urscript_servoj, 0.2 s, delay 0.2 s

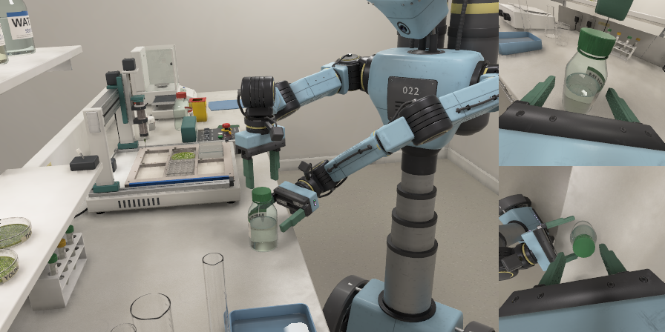R joints 81 13 -55 54 62 -110 136, 592 -150 1031, 1 1 -100, 98 -21 1, 64. L joints 87 -17 -130 69 -165 68 124, 576 -146 918, 95 -16 -25, -16 -99 0, 96. Torso joints 281. Camera 1369 498 1459, -70 -62 -36, -65 76 -5
servoj([1.4188, 0.2225, -0.9582, 0.9402, 1.0879, -1.9144, 2.3666]) # right
rq_move(108) # right
servoj([1.5220, -0.2987, -2.2662, 1.2121, -2.8746, 1.1937, 2.1722]) # left
rq_move(32) # left
set_torso([0.281])

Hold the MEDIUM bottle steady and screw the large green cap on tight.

servoj([1.5248, 0.3501, -1.0755, 1.1612, 1.3262, -1.9745, 2.5325]) # right
servoj([1.6334, -0.2593, -2.2304, 1.5669, -2.8315, 1.4451, 2.2314]) # left
set_torso([0.284])
